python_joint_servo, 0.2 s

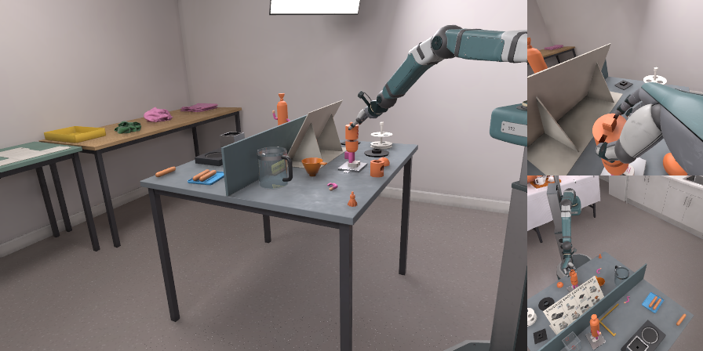R joints 95 74 56 -6 60, 27 -825 197, 48 -54 -69, -75 -66 -1, 32, tips 14 15 124, 15 79 125, 6 45 63. Torso joints 785. Base. Camera 1045 559 536, -36 -88 -31, -91 40 -7
arm.servo_j([1.656, 1.284, 0.977, -0.097, 1.053])
arm.gripper.move(0.032)
arm.move_thumb(0.014, 0.015, 0.124)
arm.move_index(0.015, 0.079, 0.125)
arm.move_middle(0.006, 0.045, 0.063)
torso.move(0.785)
base.move(0.000, 0.000, 0.000)

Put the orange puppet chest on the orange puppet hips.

arm.servo_j([1.657, 1.297, 0.986, -0.139, 1.072])
arm.gripper.move(0.017)
arm.move_thumb(0.017, 0.041, 0.118)
arm.move_index(0.018, 0.051, 0.119)
